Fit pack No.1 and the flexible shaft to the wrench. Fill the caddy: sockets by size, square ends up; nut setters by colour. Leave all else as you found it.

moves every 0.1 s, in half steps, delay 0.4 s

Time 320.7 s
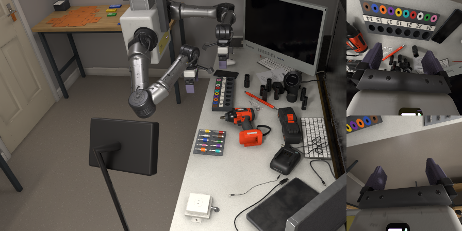C539 R499722582500600500477500403094e443703529 L544723632500600500523500597094e556685713

hold
B500497497
B500491491
B500481482
B500471472
B501462463
B503454456
B505447449
B506442443
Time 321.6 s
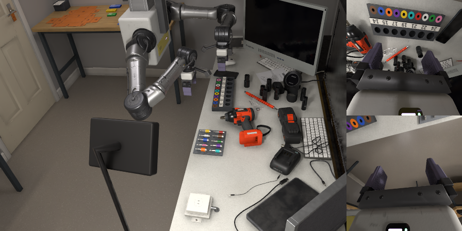C539 R494722576500600500473500404094e438703525 L541723624500600500527500596094e556685706

B509437439
B514434437
B517433435
B520434435
B523436436
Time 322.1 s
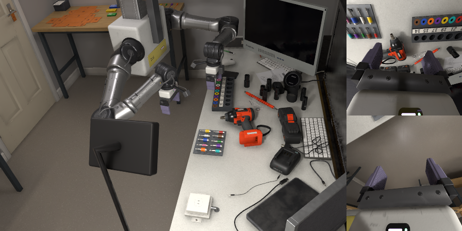C539 R469722540500600500456500410094e407703503 L524723580500600500544500590094e554685661

B524441438
B525446442
B526453448
B524459455
B520467462
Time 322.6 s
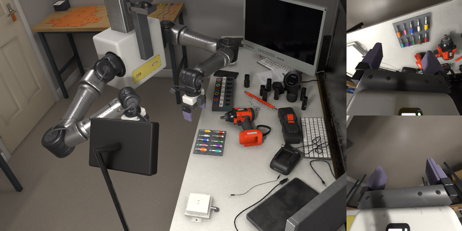C539 R434722499500600500436500423094e364703478 L497723524500600500564500577094e545685597

B517475470
B513483479
B507491488
hold
hold
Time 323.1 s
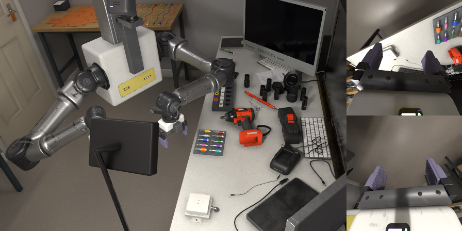C539 R408722474500600500424500435094e334703465 L474723487500600500576500564094e533685548

hold
hold
hold
hold
hold
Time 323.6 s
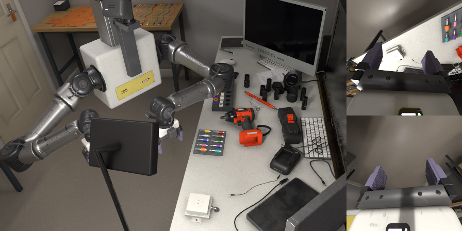C539 R404722471500600500422500438094e327703463 L471723483500600500578500562094e530685538

hold
hold
L520504509499498498494
L545510520497494497500
L571514532496492495500
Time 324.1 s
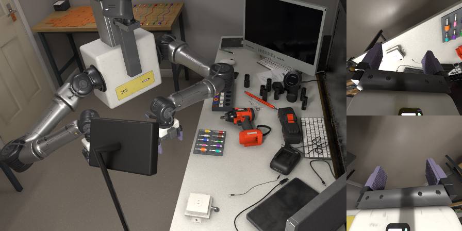C539 R404722471500600500422500438094e327703463 L471723482500600500578500562094e530685538

L587518539496490493500
L598520543496488493500
L601520544495488494500
L602520545495490494500e559502584
L599520545496490493500e551496580
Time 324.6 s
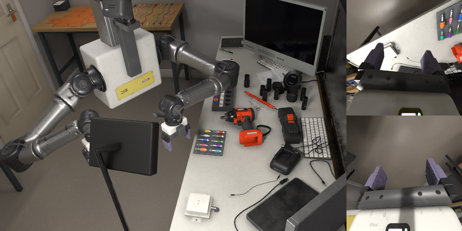C539 R404722471500600500422500438094e327703463 L482725487503600498576500565088e537686544

L601520544495488491500
L599520545495488491500
L599520545496488493500
L601520544495488494500
L601520544494488492500
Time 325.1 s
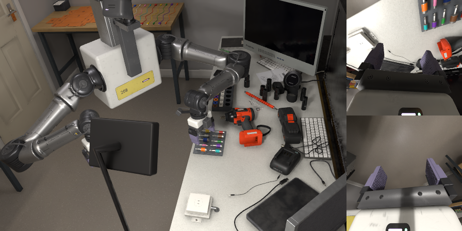C539 R404722471500600500422500438094e327703463 L509731499510599494568498573088e553687565

L599518545495488491500e521498581
L599520545496490493500e517496580
L601520544495490494500e512496574
L599520545494488492500
L599518545495488491500
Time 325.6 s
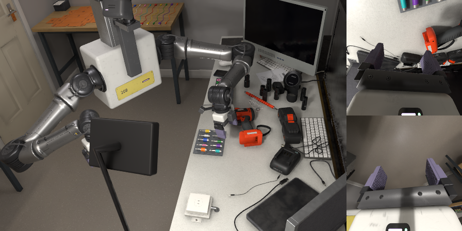C539 R404722471500600500422500438094e327703463 L536736511517598490559497580088e562689587

L599520545496488493500
L601518544494488492500
L601518546494488492500
L601520546495488491500
L599520545495488491500e497498537
